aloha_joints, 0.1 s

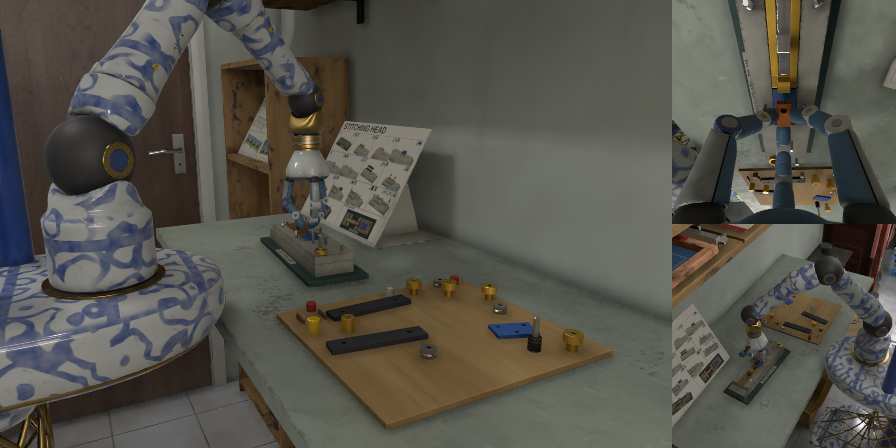R joints -36 35 -6 97 0 52 65, 469 231 85, -3 -8 -100, 82 -57 2, 13, tips 0 -15 146, 14 7 145, -11 6 145. Torso joints 588. Base. Camera 39 -784 351, 42 87 -24, 90 -44 -1
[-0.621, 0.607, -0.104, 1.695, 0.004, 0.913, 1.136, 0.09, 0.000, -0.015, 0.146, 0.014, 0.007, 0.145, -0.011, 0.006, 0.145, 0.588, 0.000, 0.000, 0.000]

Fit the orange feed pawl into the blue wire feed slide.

[-0.621, 0.609, -0.104, 1.695, 0.005, 0.911, 1.136, 0.00, 0.001, -0.004, 0.140, 0.003, -0.004, 0.138, -0.008, 0.003, 0.144, 0.588, 0.000, 0.000, 0.000]
